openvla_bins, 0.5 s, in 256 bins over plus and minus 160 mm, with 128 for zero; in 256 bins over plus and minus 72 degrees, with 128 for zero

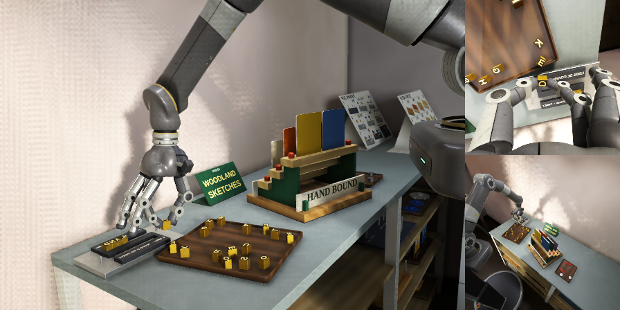R -160 149 937, -3 99 14, -78 7 -62, 14, tips 0 -20 176, 30 96 176, 0 17 178, -30 96 176. Base. Camera 1297, -5 -98 -21

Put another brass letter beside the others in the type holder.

74 128 142 133 222 153 0 128 128 128 128 128 128 128 128 128 128 128 128 128 128 128
